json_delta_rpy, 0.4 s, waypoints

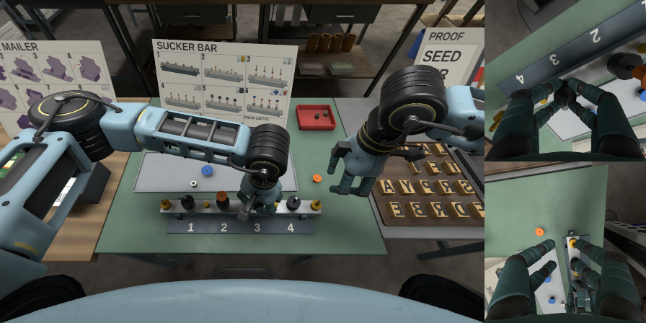R 329 -224 164, 0 -1 -100, -99 12 0, 28, tips 19 -22 131, 19 22 131, -19 22 131, -19 -22 131. L 310 -43 80, 1 0 -100, 49 87 0, 6, tips 20 11 129, 19 -11 129, -19 -12 130, -19 11 129. Base. Head 0 57. Camera 124 -3 562, 54 0 -84, 0 -100 0

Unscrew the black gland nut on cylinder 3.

{"right": {"position": {"x": -0.6, "y": 0.6, "z": 0.3}, "thumb": {"thumb_x": 0.0, "thumb_y": 0.3, "thumb_z": 0.3}, "index": {"index_x": 0.0, "index_y": 0.2, "index_z": -0.3}, "middle": {"middle_x": 0.0, "middle_y": -0.4, "middle_z": 0.4}, "ring": {"ring_x": 0.0, "ring_y": -0.4, "ring_z": 0.1}}, "left": {"position": {"x": -1.2, "y": 1.1, "z": 2.6}, "rotation": {"roll": -0.1, "pitch": 0.1, "yaw": 2.4}, "grip": 0.27, "thumb": {"thumb_x": -1.0, "thumb_y": 11.2, "thumb_z": 2.0}, "index": {"index_x": 0.0, "index_y": -12.2, "index_z": 1.8}, "middle": {"middle_x": 0.0, "middle_y": -11.2, "middle_z": 1.3}, "ring": {"ring_x": 0.0, "ring_y": 12.1, "ring_z": 2.2}}, "base": {"forward": -0.1, "left": 0.1, "turn_left": 0.0}, "head": {"pan": -0.1, "tilt": 0.0}}
